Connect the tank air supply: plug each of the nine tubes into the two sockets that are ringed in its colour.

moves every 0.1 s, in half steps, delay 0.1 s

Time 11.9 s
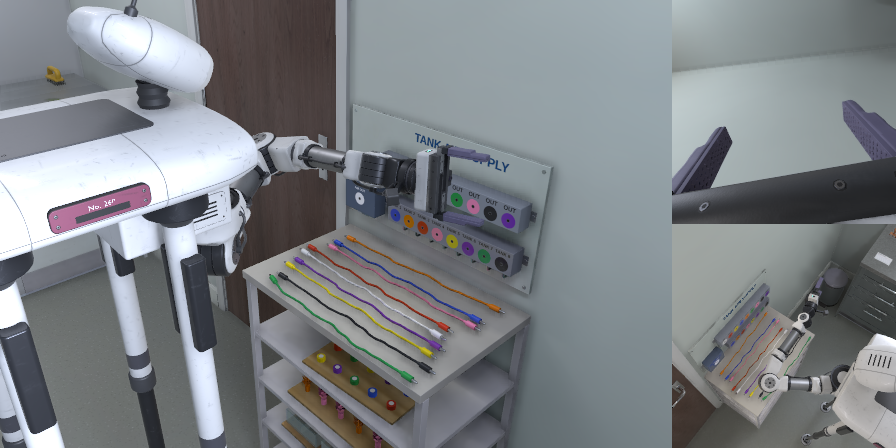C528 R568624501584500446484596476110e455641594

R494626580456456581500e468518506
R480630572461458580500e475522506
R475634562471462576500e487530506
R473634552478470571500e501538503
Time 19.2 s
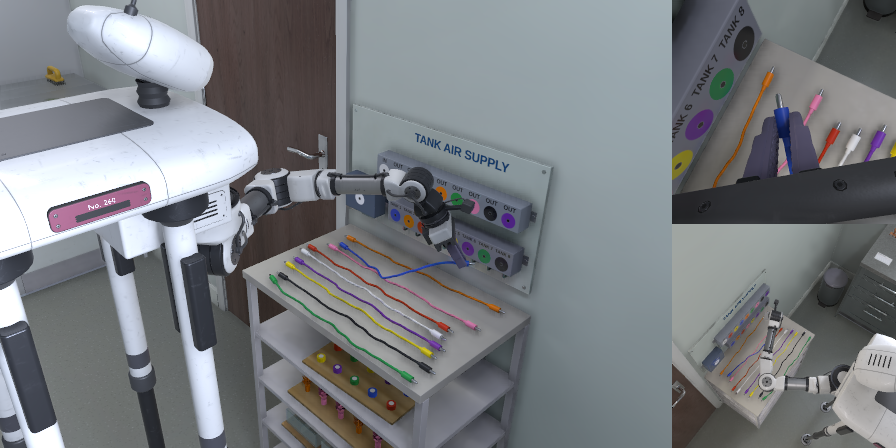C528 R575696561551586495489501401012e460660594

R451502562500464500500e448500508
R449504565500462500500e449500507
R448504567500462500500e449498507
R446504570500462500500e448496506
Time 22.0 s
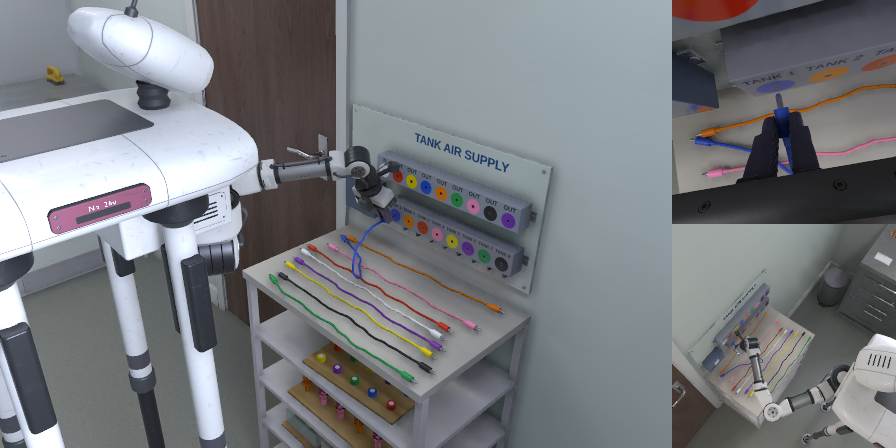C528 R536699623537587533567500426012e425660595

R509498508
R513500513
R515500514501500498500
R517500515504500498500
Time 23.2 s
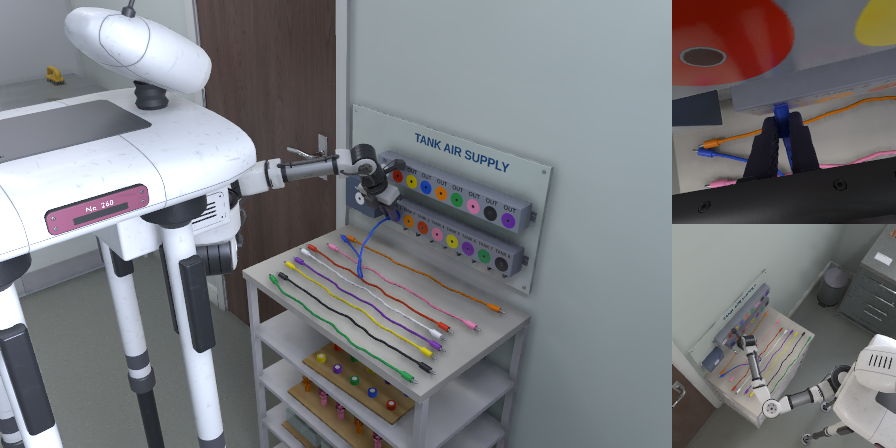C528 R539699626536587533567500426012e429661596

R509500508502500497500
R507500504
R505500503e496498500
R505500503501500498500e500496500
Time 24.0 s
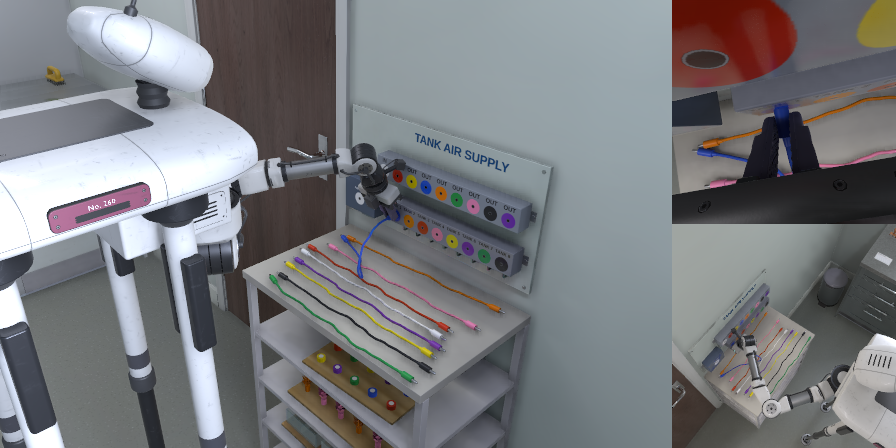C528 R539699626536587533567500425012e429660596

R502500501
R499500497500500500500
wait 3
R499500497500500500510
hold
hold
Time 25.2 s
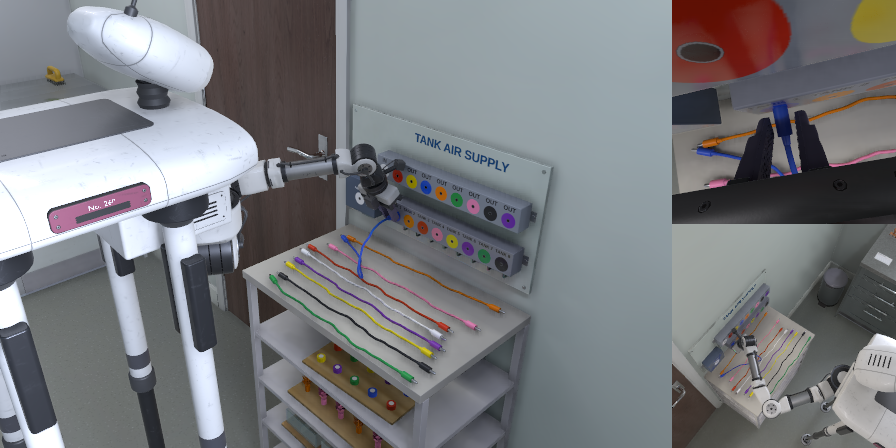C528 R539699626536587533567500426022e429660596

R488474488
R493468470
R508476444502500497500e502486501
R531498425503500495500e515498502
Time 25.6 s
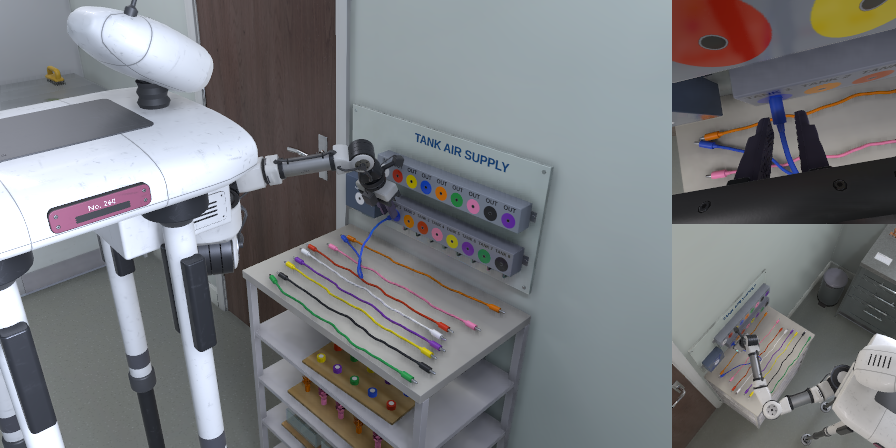C528 R538694621537587533567500426022e427658596

R547524418507502492500e531510502
R557542417508502491500
R560548420508502491500
R560548420508502491500
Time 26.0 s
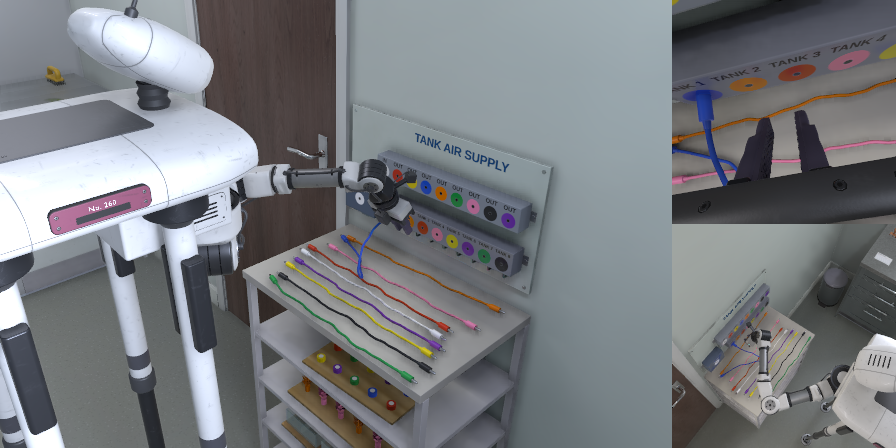C528 R548699604542583537566500425022e433660596

R560550420508502491500e561530495
R559548421508500491500e565526493
R559548421508500491500e571534487
R559548421508502491500e571540482
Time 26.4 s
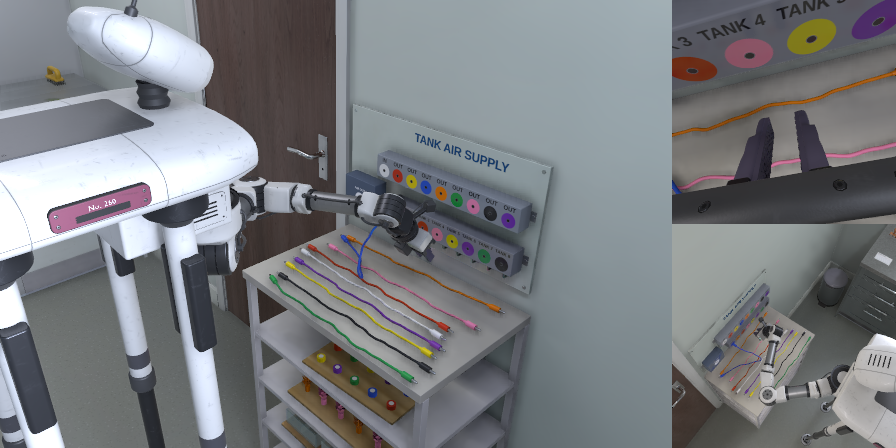C528 R562711585548577542566500425022e450669594

R557548425508502491500e571534480
R557544436508502491500e567530477
R558542451507502492500e564528475
R557536471507502492500e554524476
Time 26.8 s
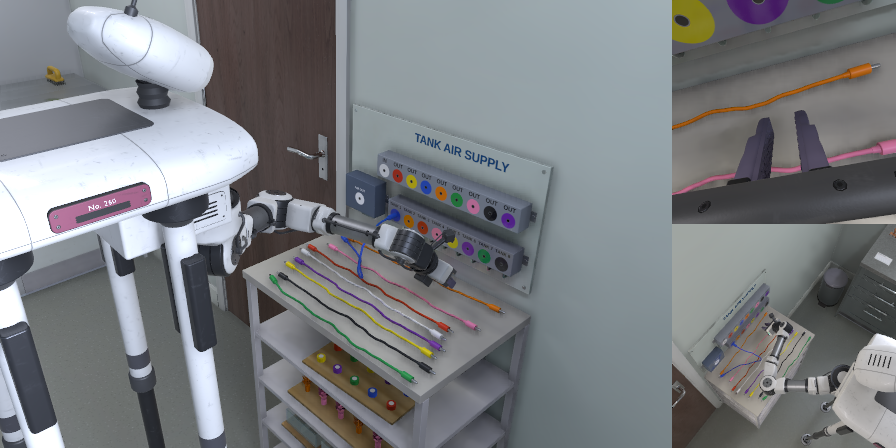C528 R573720573553572545565500424022e461674591

R556532492506500494500e546518478
R550524509503500495500e534512483
R540516519e523506488
R529510522e513502494
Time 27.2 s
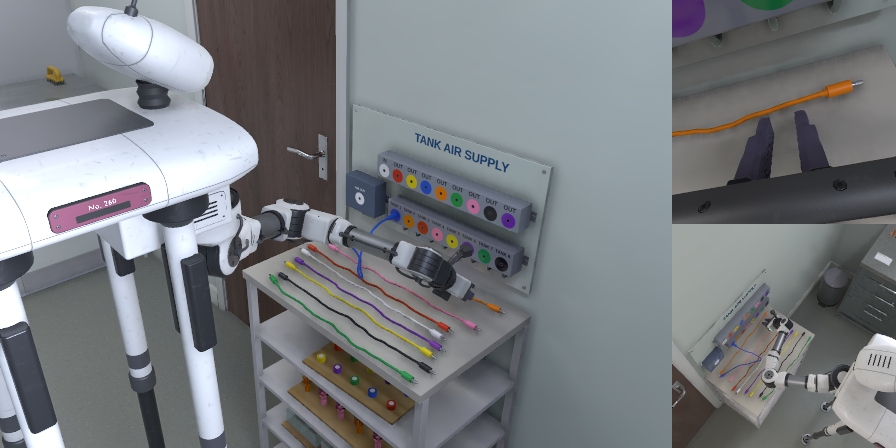C528 R584726571556568548565500424022e471678586

R522506518e509500496
R513504513
hold
hold
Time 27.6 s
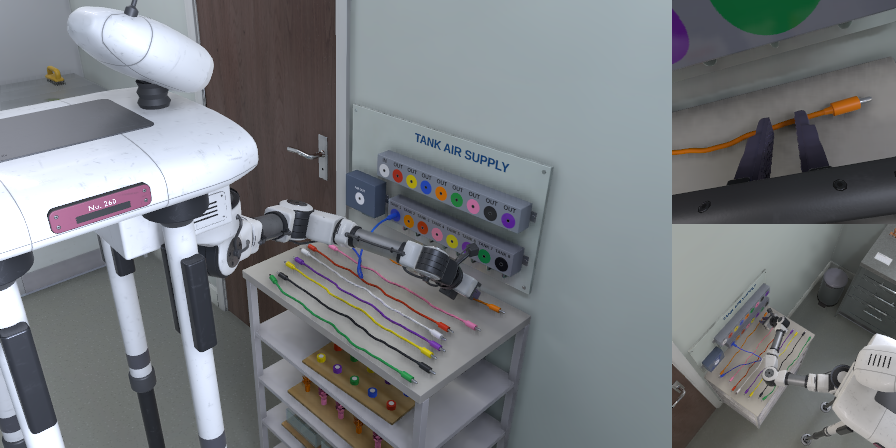C528 R588727575556568547565500424022e474678585

hold
R510504511
R518508520500502500500
R519514519
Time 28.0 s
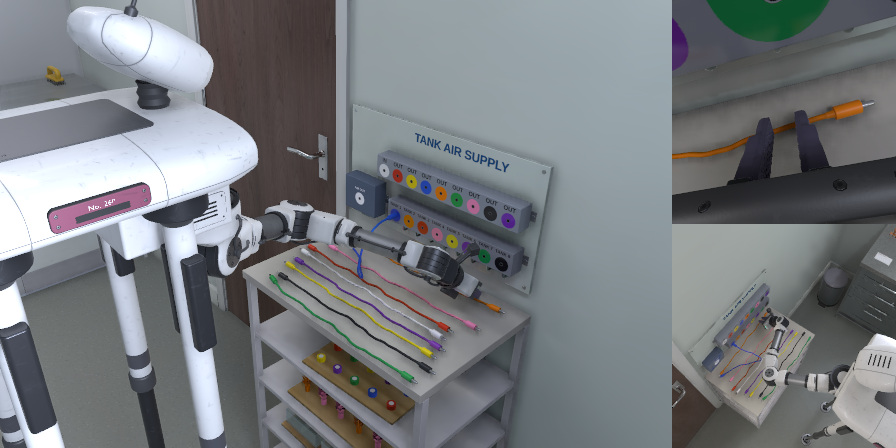C528 R589728576556568547565500424022e474679585

R513518513
R509518508
R502516504
R492510493
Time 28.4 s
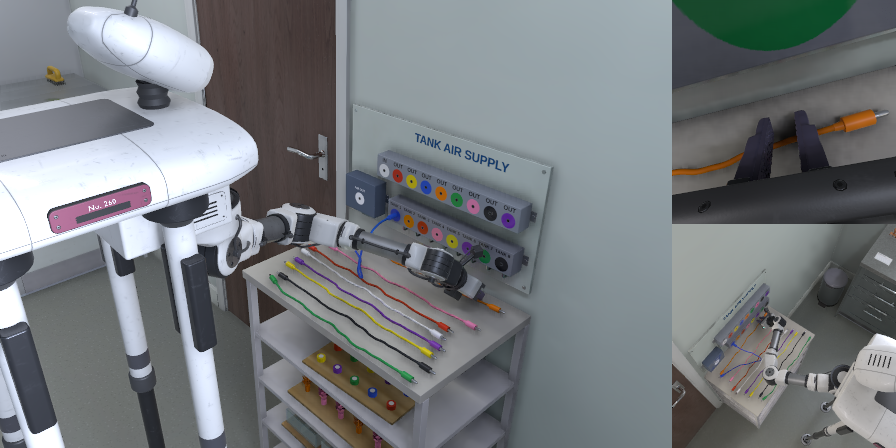C528 R592731579556568547564500423022e475680584

R480504483e490500505
R466500470e483498509
R457500463
R455502462
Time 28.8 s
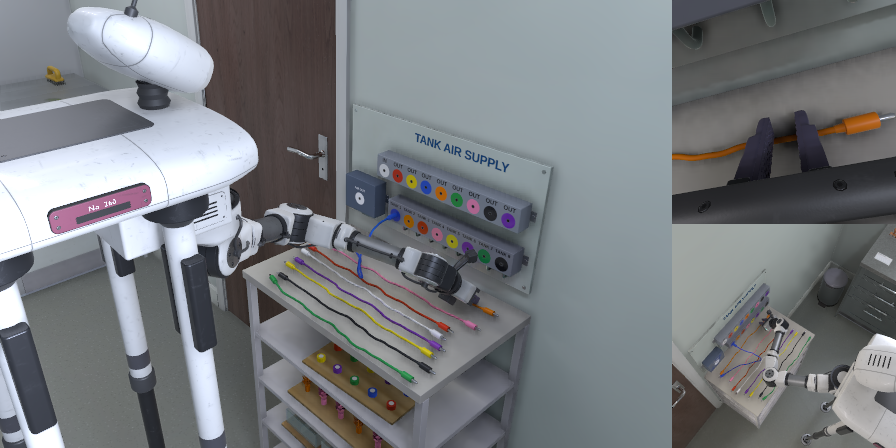C528 R587732574556568547564500423022e473681585

R461502465
R469502470e489504503
R477498477
R487482483500502500500
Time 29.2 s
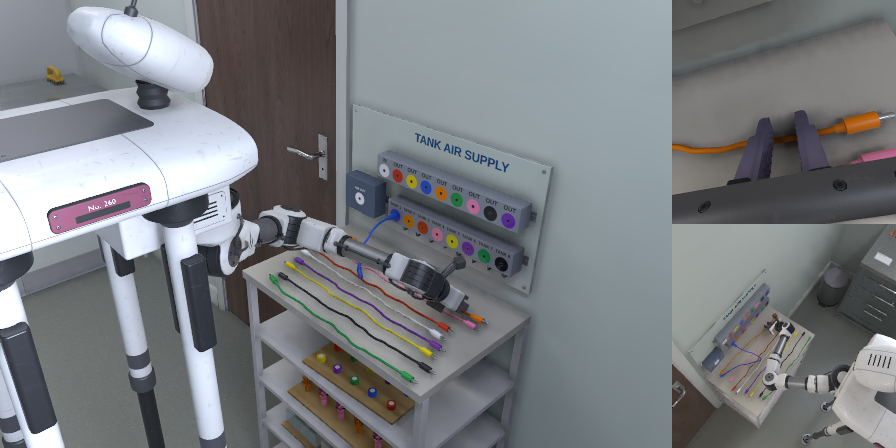C528 R579732567556568547564500423022e469683586

R494466487499506502500
R502466489498518503500
R506480487497530505500e481470516
R507490488497536505500e478466517
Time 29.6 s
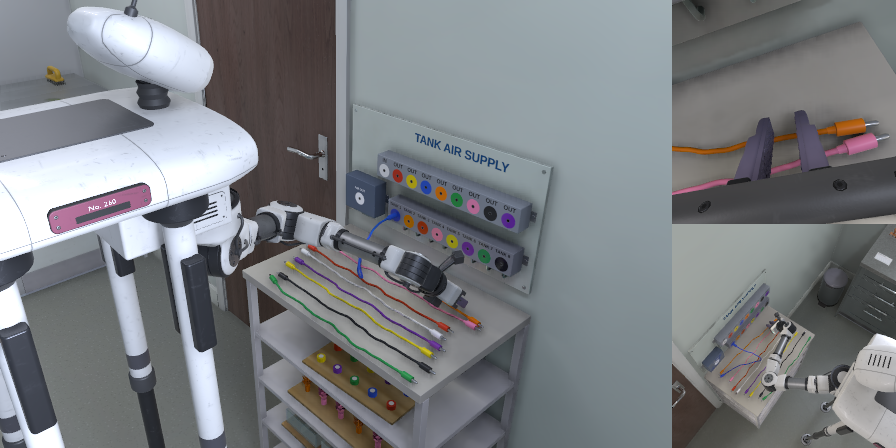C528 R578726564560570539554500416022e466678588

R509494489496538507500
R508494491498538508500
R508496491498538508500
R505498491499538506500
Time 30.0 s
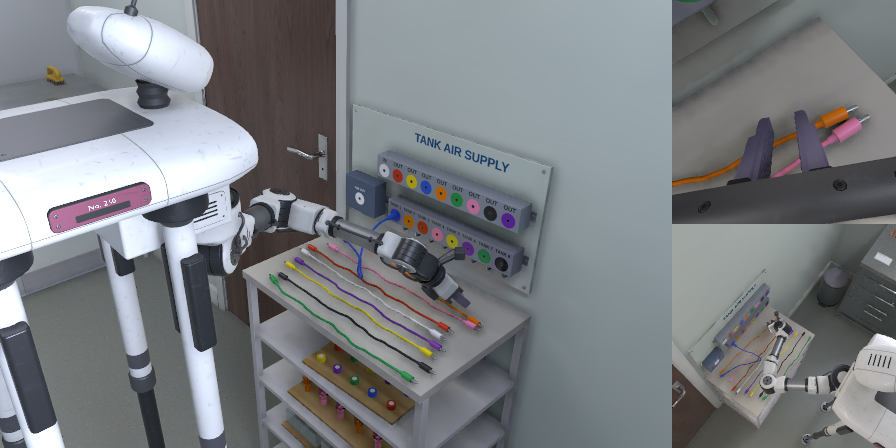C528 R580725562564573522532501405022e463673591

R505498491499540506500e491458511
R506498490498540508500
R508496491498538508500
R508498491500538507500
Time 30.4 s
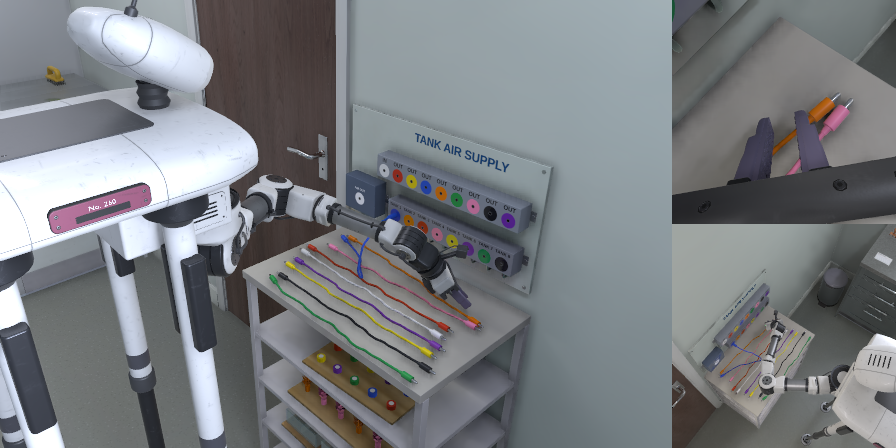C528 R581724560564577503504500400022e461665593

R505498491500538507500
R506500490500538507500
R506500490503538507500
R506500490503540507500
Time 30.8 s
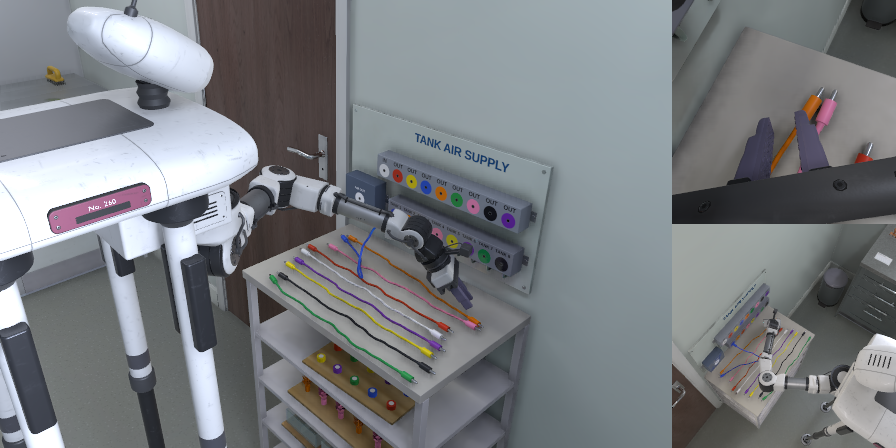C528 R583724558558580484473500404022e464659593

R504500489502540508500
R504502489503540507500
R507502488503538507500e525510489
R507502488503538507500e533506487
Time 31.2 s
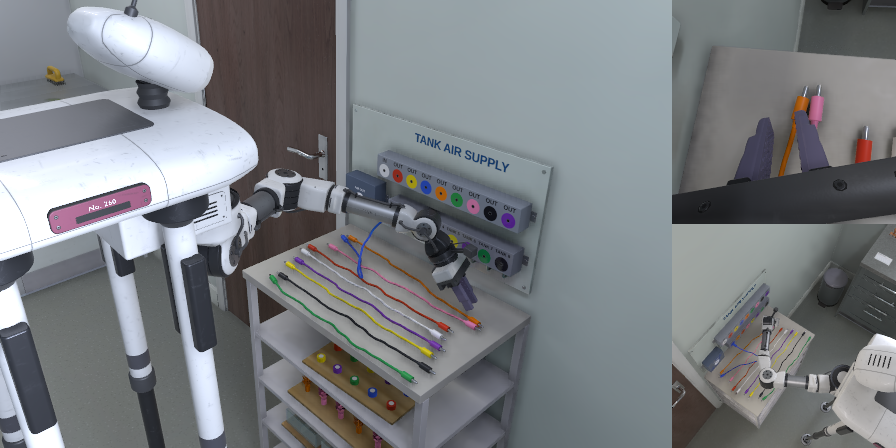C528 R584724556549583472450500414022e467661592

R508500486504538505500
R509502485504530505500
R512500484503520502500
R510500487
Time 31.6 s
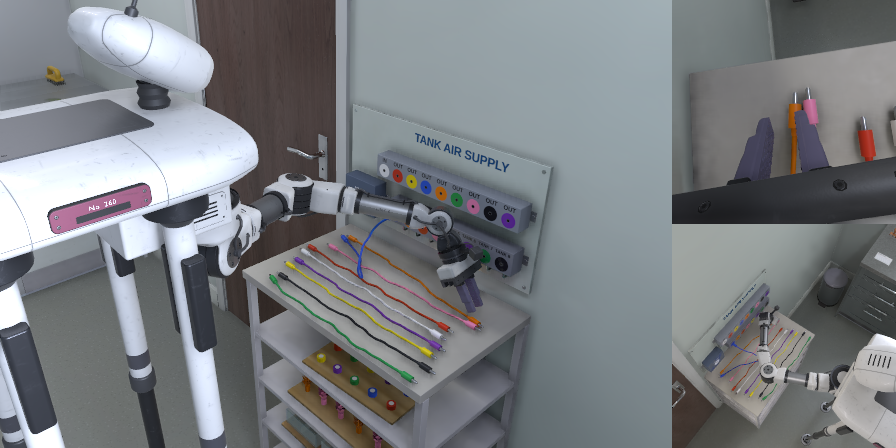C528 R586724553537585463430500428022e474662589

hold
hold
hold
R490506513502504501506
R484512523502510501500
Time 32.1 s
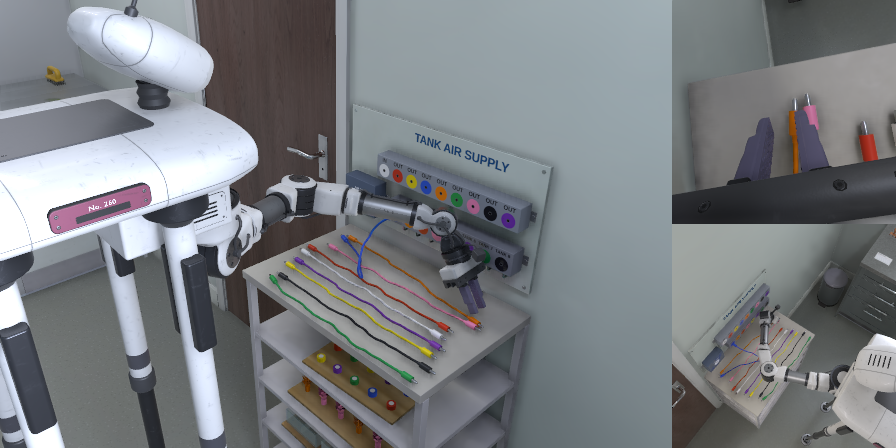C528 R587725552537585463429500430022e476663588

R481516528501514503500
R482518526499514502500
R487522518500512500500
R491524511e500506500
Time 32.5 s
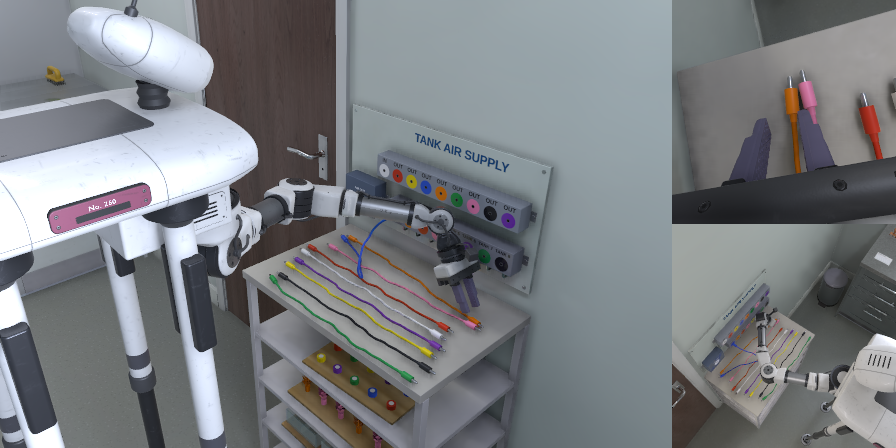C528 R582728558532586460422500437028e474667588

R498520503e503500499
R497516501e503504499
R492510493e495506501
R486504489500500500500
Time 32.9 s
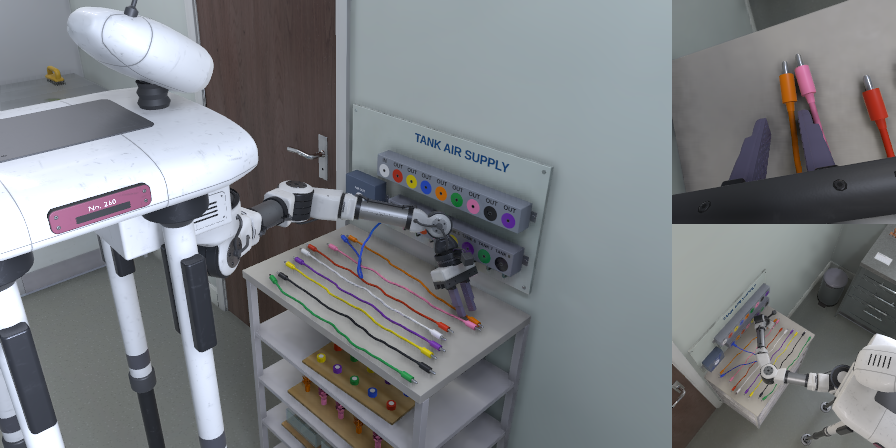C528 R582732558532586460421500438028e474667588

R482500487
R484496488
R498484492500502500500
R510472495500504500500
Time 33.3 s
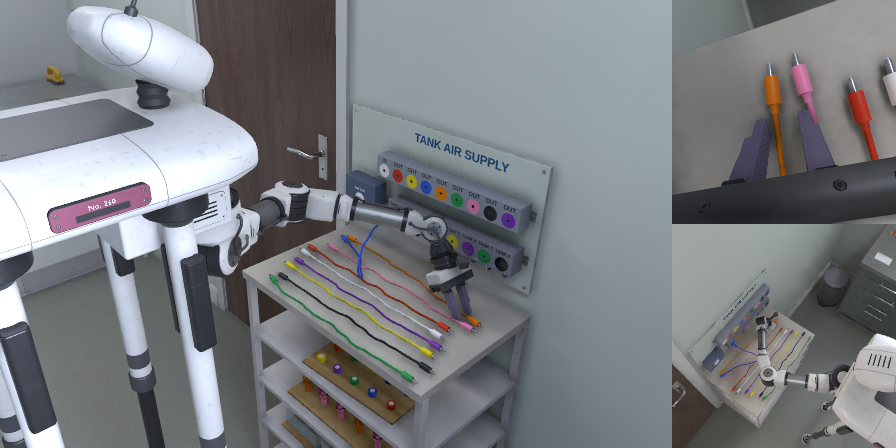C528 R578732556532586460421500439028e471667589

R520472486500508500500
R524482479502510501500
R525490478500508500500
R520494482500504500500e525492489
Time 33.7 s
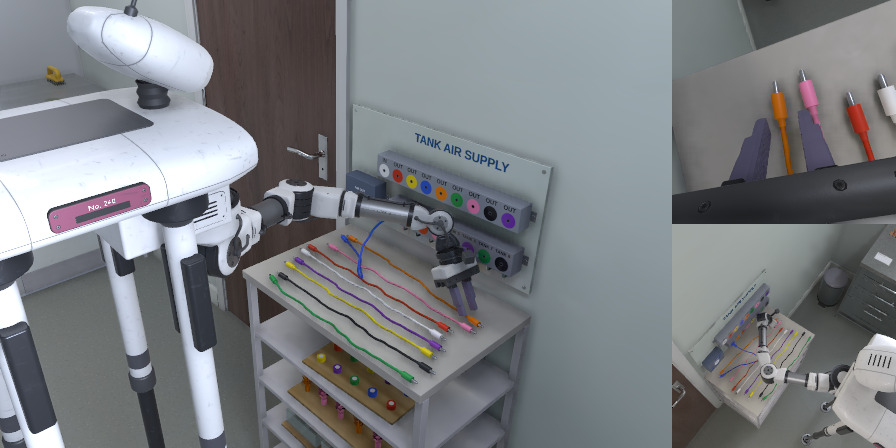C528 R583727552529586458418500443028e477666587

R509498489
hold
R500500500
hold
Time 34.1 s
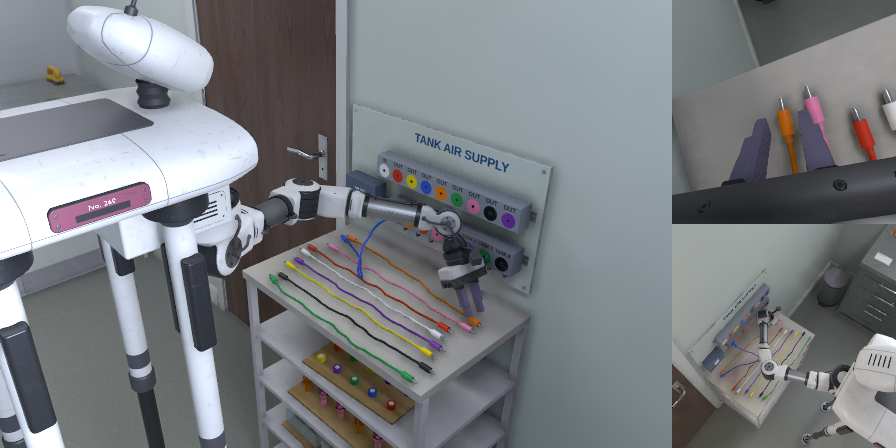C528 R585726551529586458417500444028e479665586

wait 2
R500510500500502500494
R500522500
R500526500
R500520500
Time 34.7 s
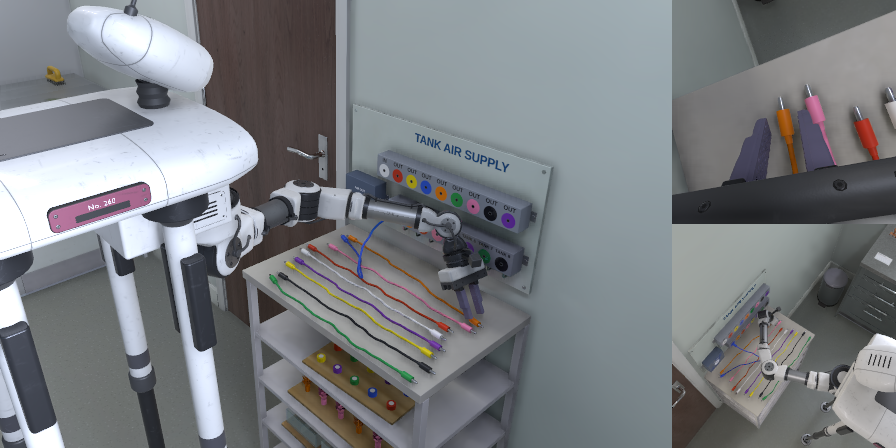C528 R585729551528586458417500445022e479666586

R500516500
R500512500
R500508500
hold
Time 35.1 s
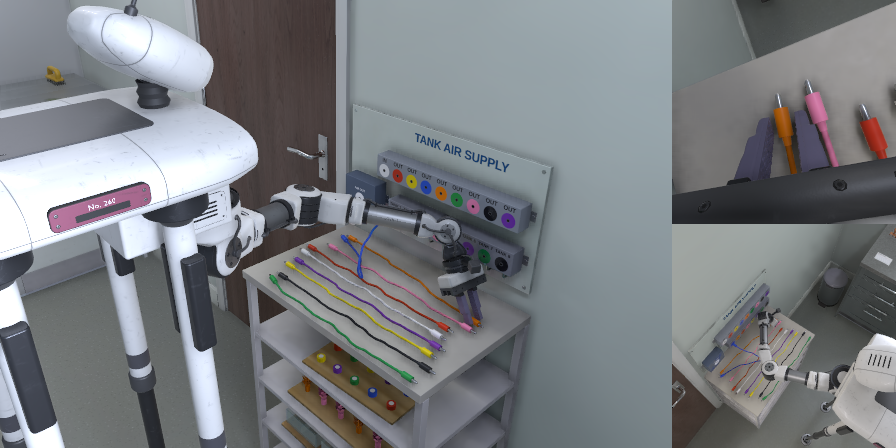C528 R585732551528586458417500445022e479668585

R500500500
hold
hold
R500500500500500500478
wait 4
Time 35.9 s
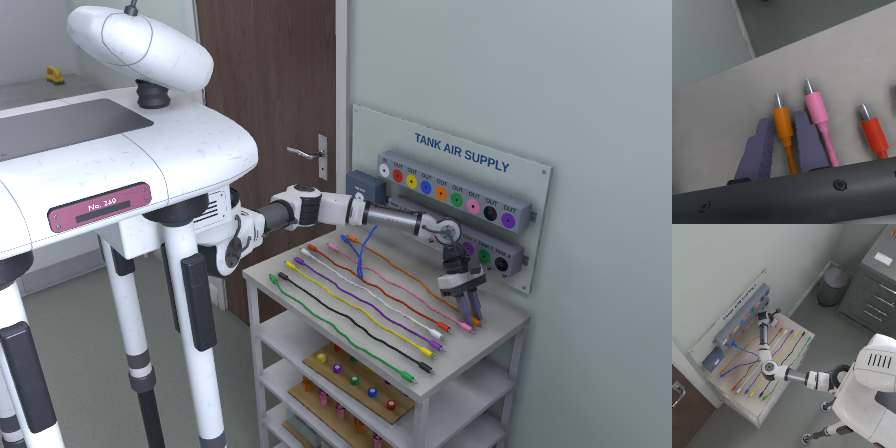C528 R585732551528586458417500445017e479668585

hold
R500490500
R502470501
R500448500500492500500e497464510
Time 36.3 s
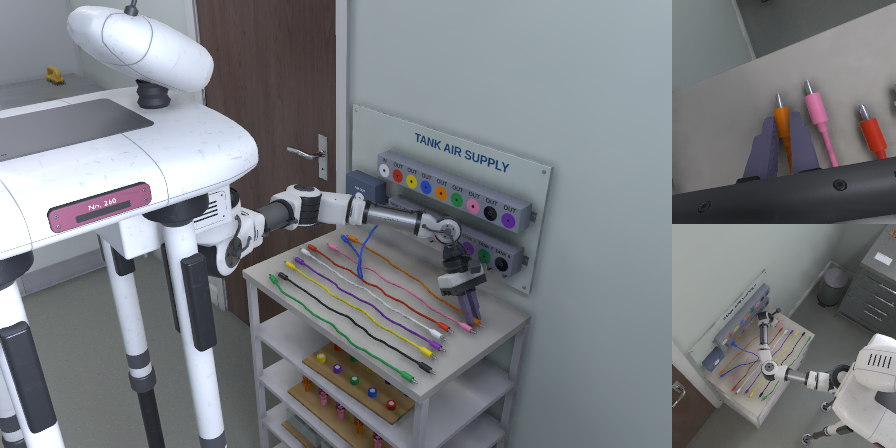C528 R585730551528586458417500445012e479667586

R498432499500482500500e486450515
R498430499500472500500
R499438497498464499500
R498446496498462499500
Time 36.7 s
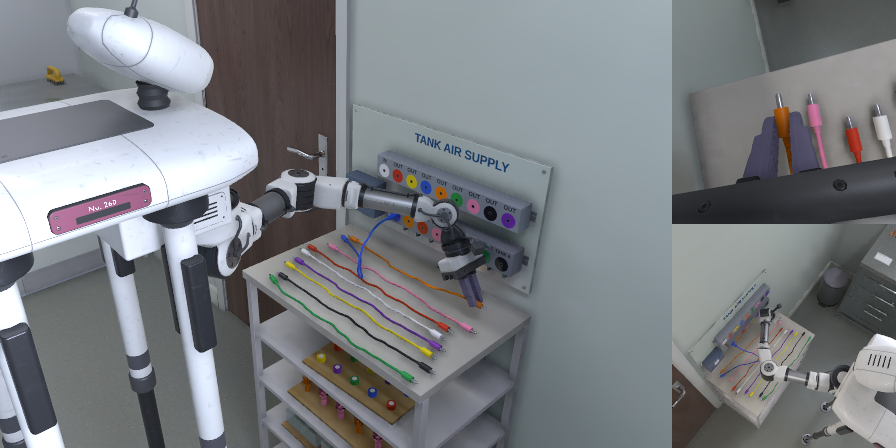C528 R585718551534586463426500433012e476659588

R497448498500462500500
R495446501500462500500e482438506
R492446505498462499500
R487450513498460499500
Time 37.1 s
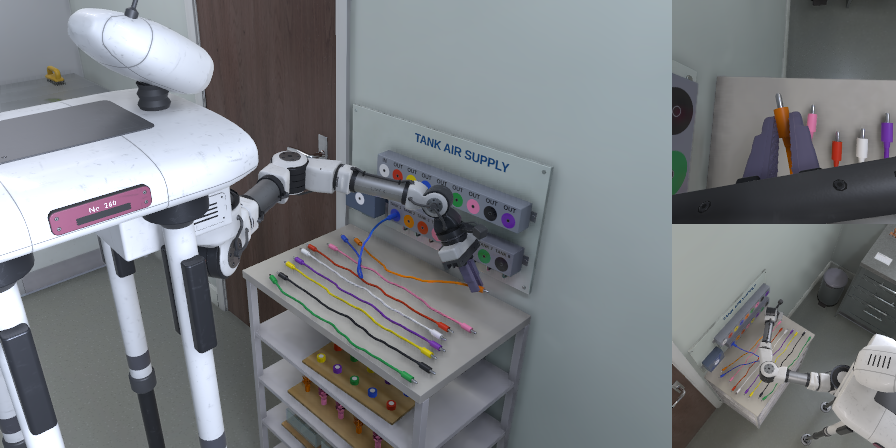C528 R584706550544586474448501415012e472649590

R482454522500460500500
R474462531500462500500
R470472538500462500500e465454504
R466482545499460502500e463456503
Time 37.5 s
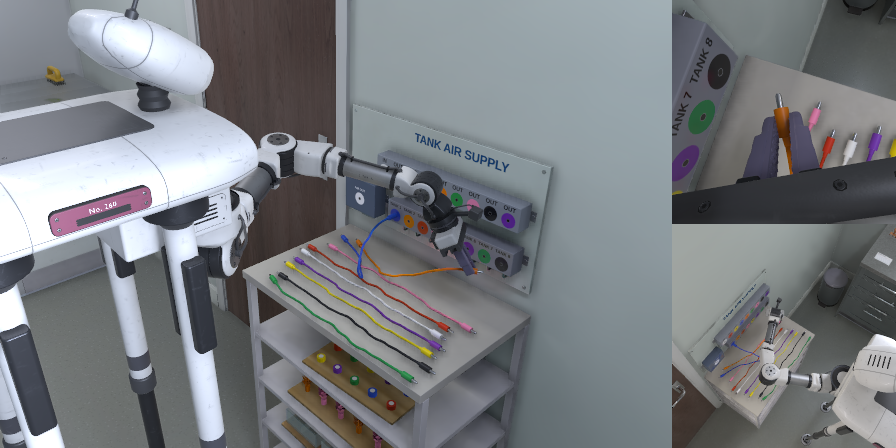C528 R579697556550586487475501403012e466638591

R464492548499460502500e460466504
R460502551500462500500e461474502
R461504553500462500500e461474502
R459504557500460500500e464480502
